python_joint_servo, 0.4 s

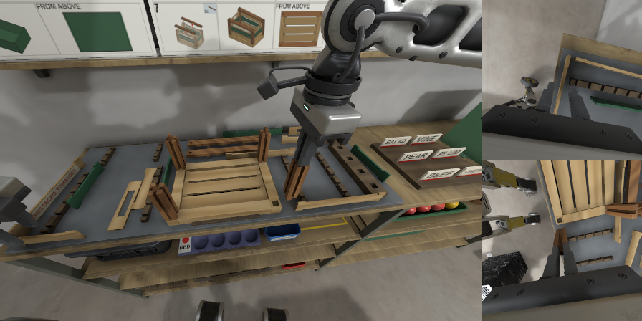R joints 110 35 -90 113 -71 94 -23, 364 -97 207, 0 0 -100, 98 21 0, 9. L joints 109 116 -108 129 -107 99 114, 221 486 76, -4 19 -98, 98 19 0, 29. Torso joints 410. Base. Camera 121 7 426, 71 6 -70, 8 -100 0
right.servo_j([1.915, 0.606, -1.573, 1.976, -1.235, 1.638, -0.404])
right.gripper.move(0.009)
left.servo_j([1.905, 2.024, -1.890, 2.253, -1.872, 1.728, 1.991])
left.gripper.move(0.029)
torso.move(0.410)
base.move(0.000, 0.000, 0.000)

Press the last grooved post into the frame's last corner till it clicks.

right.servo_j([1.892, 0.519, -1.585, 1.977, -1.257, 1.591, -0.326])
right.gripper.move(0.000)
left.servo_j([1.904, 2.025, -1.892, 2.252, -1.872, 1.726, 1.990])
